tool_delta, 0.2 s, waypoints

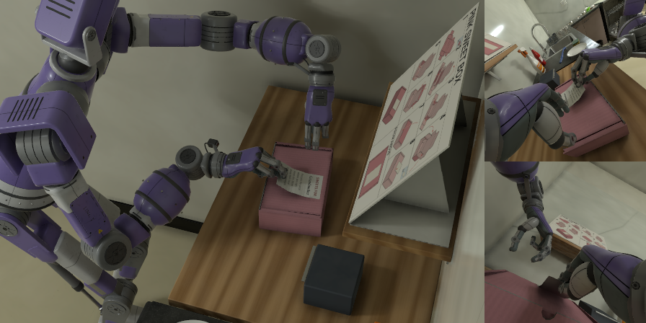R 43 1356 1225, 86 50 -14, 47 -86 -20, 0, tips 14 39 124, 24 49 125, 6 51 125, -10 43 56. L 125 1332 1319, 0 100 0, 11 0 99, 41, tips 15 -19 124, 24 -75 125, 6 -75 125, -10 -40 66. Base. Camera 2304, -3 73 68, 100 4 0

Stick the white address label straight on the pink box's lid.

R499484502500500500501t501512496i499497499m500495497r500500500 L495464510500500500501t500500500i500500500m500500500r500500500 B500500500
